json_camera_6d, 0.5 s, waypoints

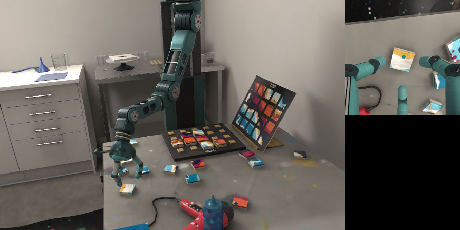R -185 244 1133, 6 93 37, 39 -36 85, 70, tips 0 -44 152, 37 22 152, -38 22 152. Base. Camera 705, -6 -93 -37
{"arm": {"position": [-0.185, 0.244, 1.133], "rotation": [-0.920, -0.095, 0.380, 0.387, -0.364, 0.847], "gripper": 0.070, "thumb": [0.000, -0.044, 0.152], "index": [0.037, 0.022, 0.152], "middle": [-0.038, 0.022, 0.152]}, "base": [0.000, 0.000, 0.000]}

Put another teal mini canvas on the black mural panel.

{"arm": {"position": [-0.184, 0.291, 1.157], "rotation": [-0.920, -0.095, 0.380, 0.387, -0.365, 0.847], "gripper": 0.071, "thumb": [0.000, -0.044, 0.152], "index": [0.038, 0.022, 0.152], "middle": [-0.039, 0.022, 0.152]}, "base": [0.000, 0.000, 0.000]}
